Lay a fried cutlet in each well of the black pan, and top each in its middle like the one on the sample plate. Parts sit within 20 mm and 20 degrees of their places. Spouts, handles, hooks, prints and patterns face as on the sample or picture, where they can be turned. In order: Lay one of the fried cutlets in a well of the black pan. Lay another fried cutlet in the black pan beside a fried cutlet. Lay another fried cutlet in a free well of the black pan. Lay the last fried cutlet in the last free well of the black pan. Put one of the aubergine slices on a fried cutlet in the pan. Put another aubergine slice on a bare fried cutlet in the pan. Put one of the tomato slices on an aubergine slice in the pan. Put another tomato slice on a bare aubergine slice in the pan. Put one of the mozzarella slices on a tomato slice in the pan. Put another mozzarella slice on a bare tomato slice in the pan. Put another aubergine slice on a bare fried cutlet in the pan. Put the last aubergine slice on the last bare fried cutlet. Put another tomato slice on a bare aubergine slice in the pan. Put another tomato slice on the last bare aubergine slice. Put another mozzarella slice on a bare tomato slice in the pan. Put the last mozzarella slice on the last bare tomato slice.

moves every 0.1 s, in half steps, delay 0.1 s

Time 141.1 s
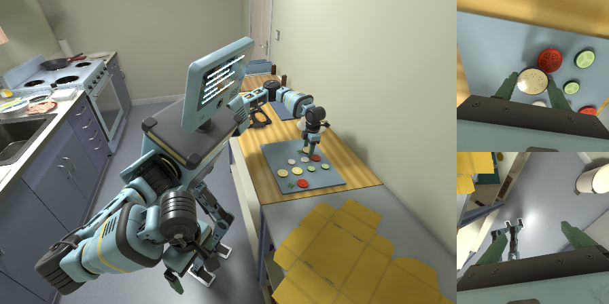C538 R470642319500600500449500414110e402623314 L592692497500600500510500400060e547634560

L452500599
L452500599
L454500600e409540556
L454500600e409538544
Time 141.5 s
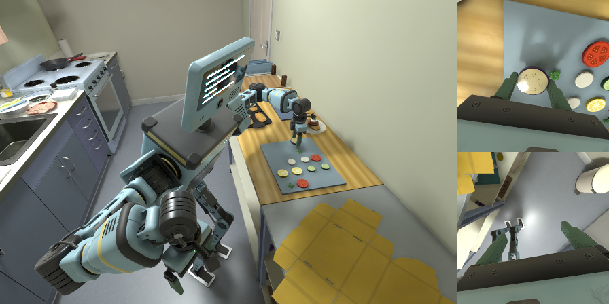C538 R470642319500600500449500414110e402623314 L581692519500600499510499400060e528643574

L454500600e405538538
L453500597e408536528
L452500599e404530524
L452500599
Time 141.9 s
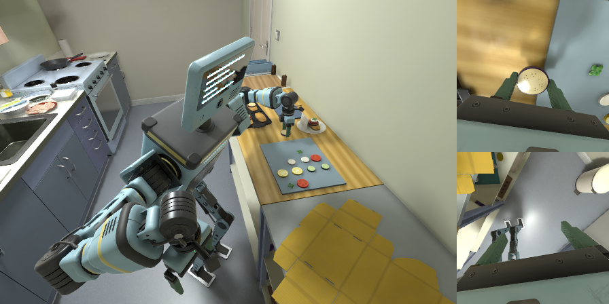C538 R470642319500600500449500414110e402623314 L571692540500600499510499400060e506651581

L452500599
L453500597e415506507
L453500597e418484506
L455498598e422488502
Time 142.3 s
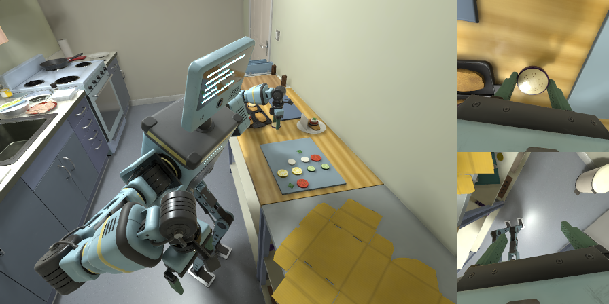C538 R470642319500600500449500414110e401622314 L561692560500600499510499400060e492654583

L455498598501500498500
L455500598
L455502598
L454504595
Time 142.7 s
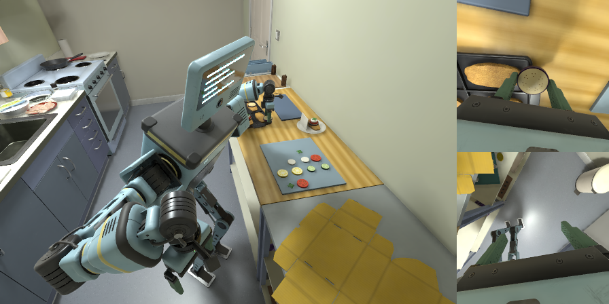C538 R470642319500600500449500414110e401622314 L550692584500600499510499400060e474653582

L459506585
L468510569
L478516545
L487518525
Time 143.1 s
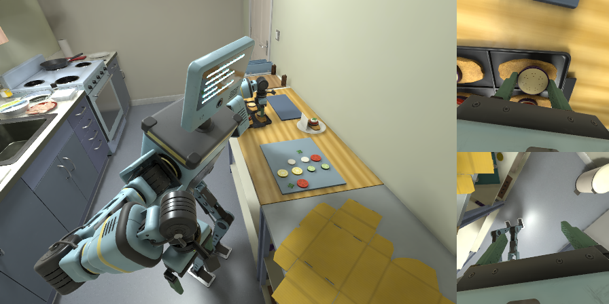C538 R470642319500600500449500414110e401622314 L542694599500600500510500400060e469653580

L495512509
hold
hold
hold
hold
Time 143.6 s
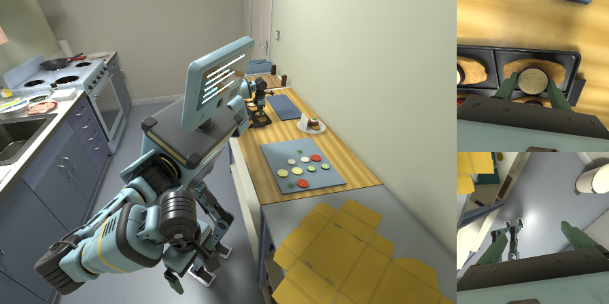C538 R470642319500600500449500414110e401622314 L541696600500600500510500400060e468654580

L504502497
L507504495
L509506496
L506508497
L503510499
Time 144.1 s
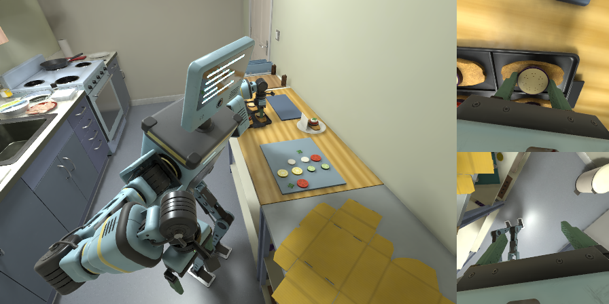C538 R470642319500600500449500414110e401622314 L543697600500600500510500400060e469654580

L500512500
L500512500
L500510500
L500500500
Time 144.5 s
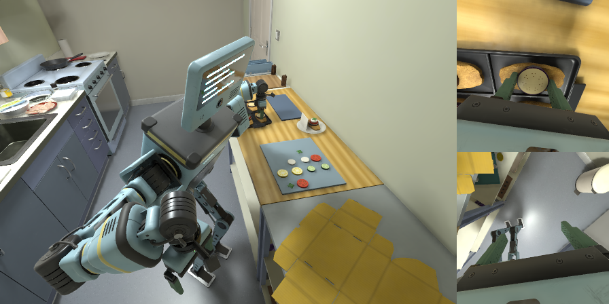C538 R470642318500600500449500414110e401622314 L543699600500600500510500400060e469655580

hold
hold
hold
hold
hold
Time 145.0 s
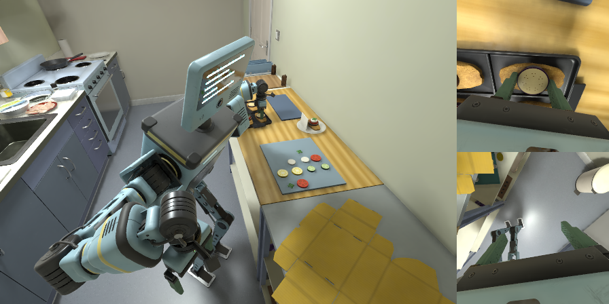C538 R470642319500600500449500414110e401622314 L543699600500600500510500400060e469655580

L500500500
L500498500
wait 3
L500500500500500500510
hold
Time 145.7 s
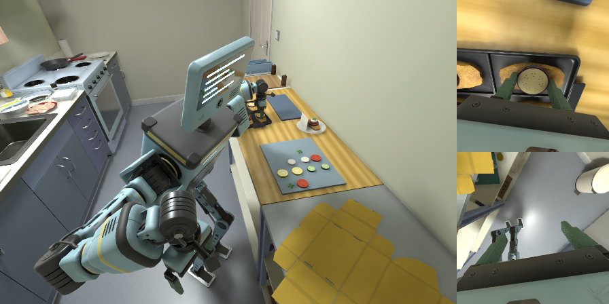C538 R470642319500600500449500414110e401622314 L543698600500600500510500400066e469655580

hold
hold
L500498500
L500496500
L502488496
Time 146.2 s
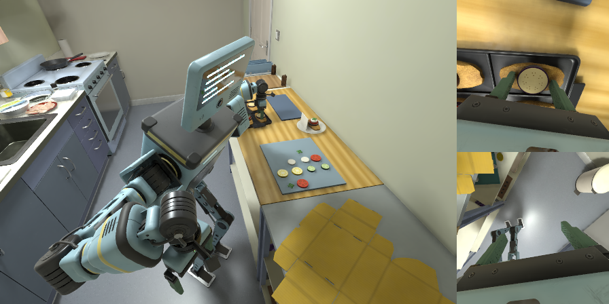C538 R470642319500600500449500414110e401622314 L543698600500600500510500400070e469654580

L505472491
L515466472
L533474438
L546484413
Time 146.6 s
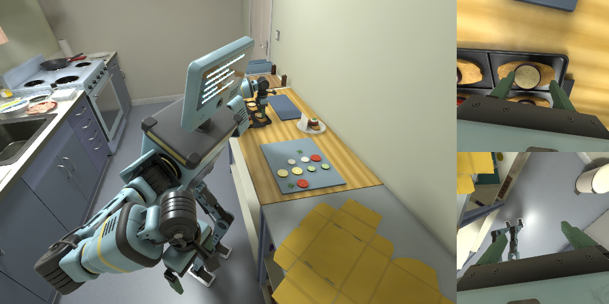C538 R470642319500600500449500414110e401622314 L547692592500600500510500400070e472653581

L552492406
L552498406
L551500405
L552500403
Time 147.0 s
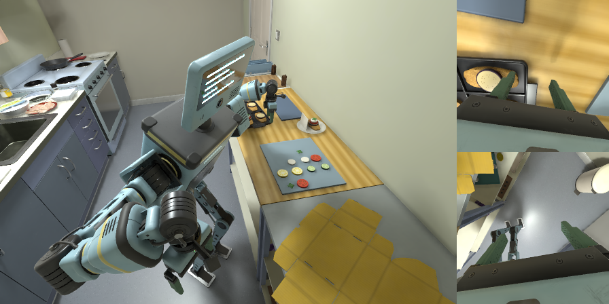C538 R470642319500600500449500414110e401622314 L558691572500600500510500400070e484653583

L553500404500500500500
L552502406e581484498
L552502406e582476496
L551500405
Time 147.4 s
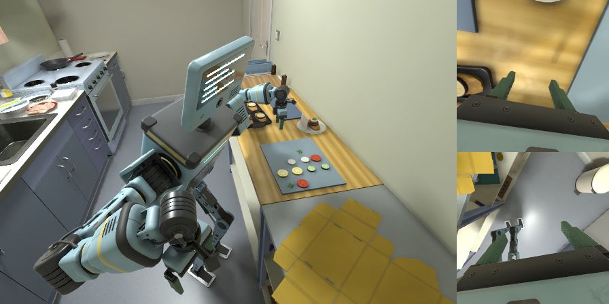C538 R471642319500600500449500414110e401622314 L570691551500600501510501400070e501650582

L551500405
L553498404
L553500404
L552500406
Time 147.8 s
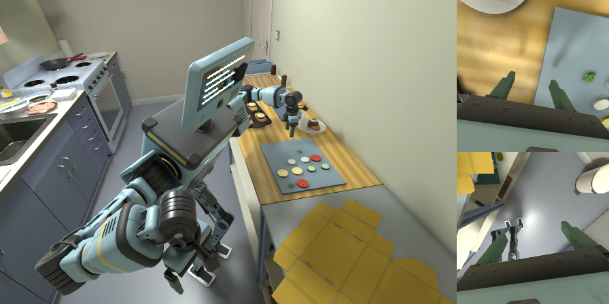C538 R470642319500600500449500414110e402623314 L581691529500600501510501401070e522644577

L551500405
L552502403
L553502404
L552500406
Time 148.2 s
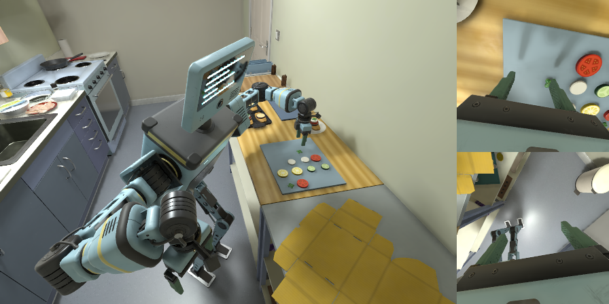C538 R470642319500600500449500414110e402623314 L593691508500600501510501400070e542637565

L552502407499500502500
L546508413
Re500498500 L540514424e553490435
L528518447
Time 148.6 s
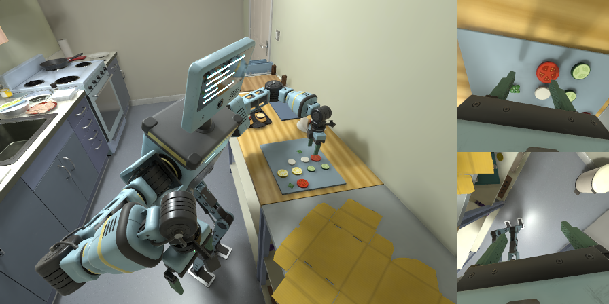C538 R470642318500600500449500414110e402623314 L603693489499600501510501401070e556632549

L515522472
L508518489
hold
L500502500
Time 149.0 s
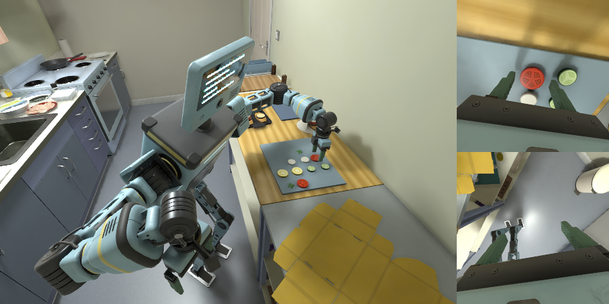C538 R470642319500600500449500414110e402623314 L606696485499600500510501401070e559632545

hold
hold
L497514501500500500488
L497526501e499498502
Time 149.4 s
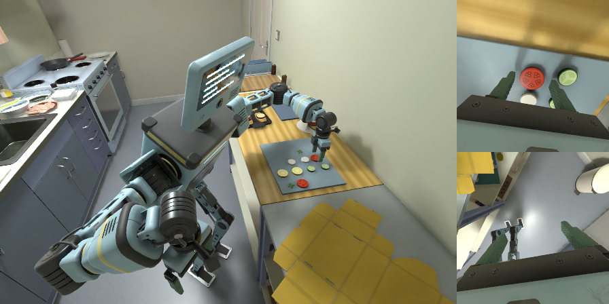C538 R470642319500600500449500414110e402623314 L605697485500600500510500400063e559632545

L497522501e500494500
L500512500
hold
hold
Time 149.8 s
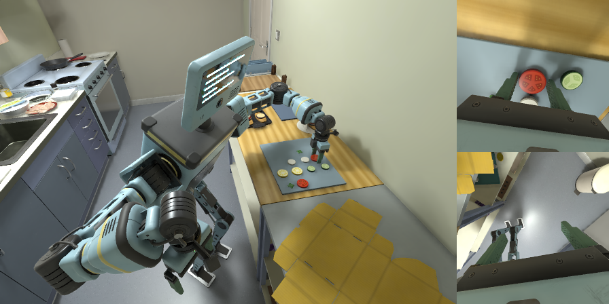C538 R470642319500600500449500414110e401622314 L605700485500600500510500400058e559632545

hold
L500502500500500500492
L500500500
hold
hold
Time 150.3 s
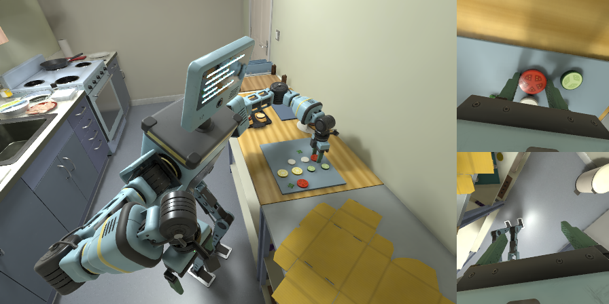C538 R470642319500600500449500414110e401622314 L605700485500600500510500400052e559632545

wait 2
L498478504
L494458511
L481454540
L466464573
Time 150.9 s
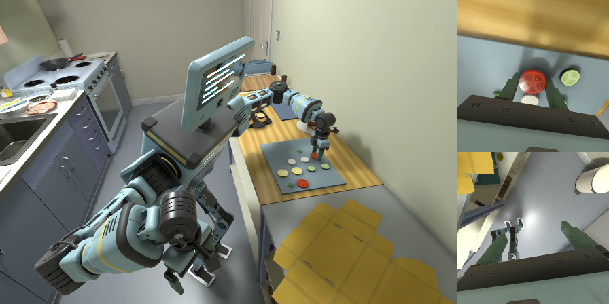C538 R471642318500600500449500414110e401622314 L604695487500600500510500400052e556630549

L458478591
L456490596500500500500
L453498597
L453500597
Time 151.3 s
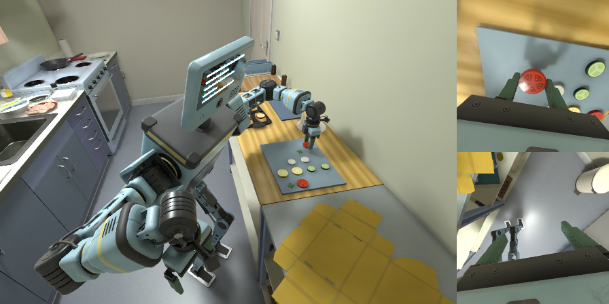C538 R470642319500600500449500414110e401622314 L595690507500600500510500400052e541636566

L454500595500500500500
L456500596
L456500596e415536541
L456500596
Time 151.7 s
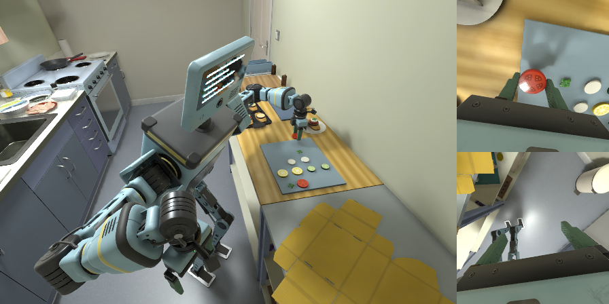C538 R470642319500600500449500414110e401622314 L585691528500600499510499401052e522646577

L455500598
L454500595
L454500595e422520515
L456500596e422496515
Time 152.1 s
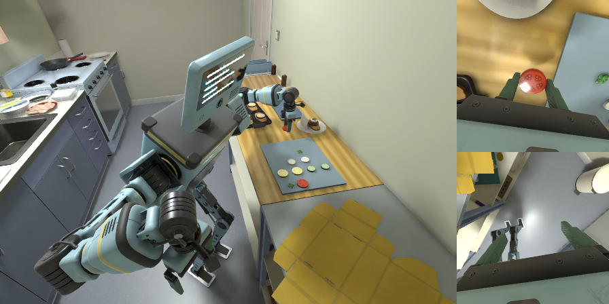C538 R470642319500600500449500414110e401623314 L574691550500600499510499401052e503653582

L456500596e426492511
L456498596
L456500596501500498500
L456502596
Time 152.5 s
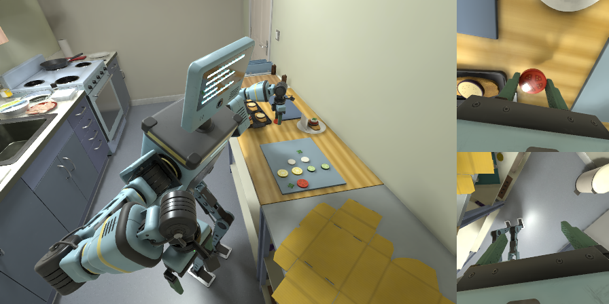C538 R470642319500600500449500414110e402623314 L564691571500600499510499400052e488653583

L454500595
L454498595
L456500596
L456500596e471490498
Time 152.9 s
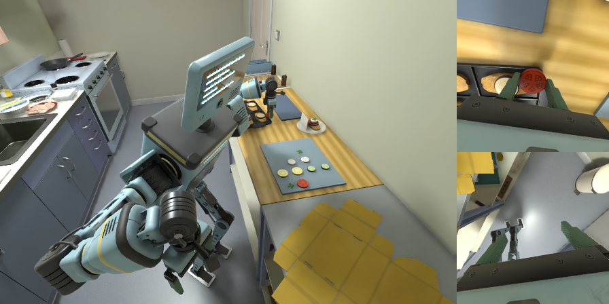C538 R470642319500600500449500414110e402623314 L554691593501600499510499400052e479654582

L456500596e478486499
L455500598e482484500
L456500596
L456500596
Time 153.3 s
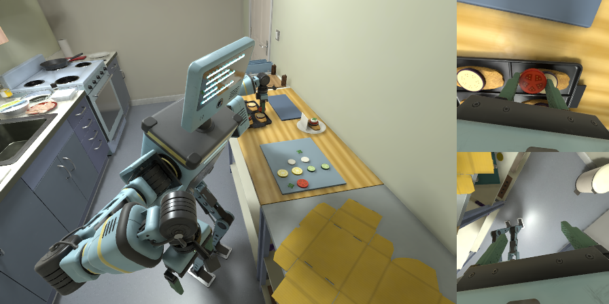C538 R470642319500600500449500414110e401622314 L544691614500600499510499400052e475650582

L456502596
L457504593e520492504
L464512581
L472518565
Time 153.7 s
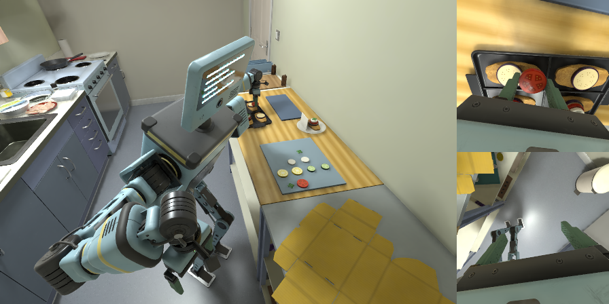C538 R470642319500600500449500414110e401623314 L534691634500600499510499401052e479648583

L486522540
L496524516
L501516503
hold
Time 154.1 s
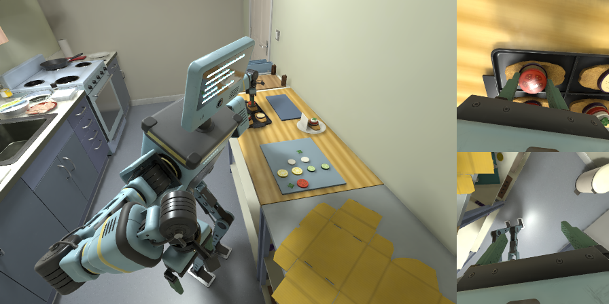C538 R470642319500600500449500414110e402623314 L531696642500600499510499400052e481649583

hold
hold
L503500499500500500515
hold
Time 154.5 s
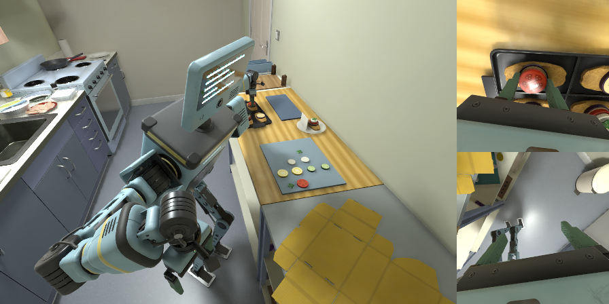C538 R470642319500600500449500414110e402623314 L531696642500600500510500400053e481649583

hold
L500500500
L500498500
hold
L500486500
